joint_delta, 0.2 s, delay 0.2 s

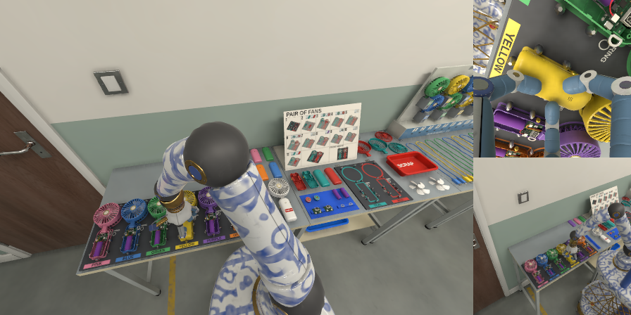R joints -38 29 4 118 -4 32 45, 361 270 38, 1 1 -100, 100 0 1, 28, tips 0 -22 132, 19 11 133, -19 11 133. Torso joints 504. Base. Camera 19 134 730, 68 -14 -72, -20 -98 0

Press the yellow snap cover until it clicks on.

R498519498498498483502499t500500500i498499498m502499499 B500500500
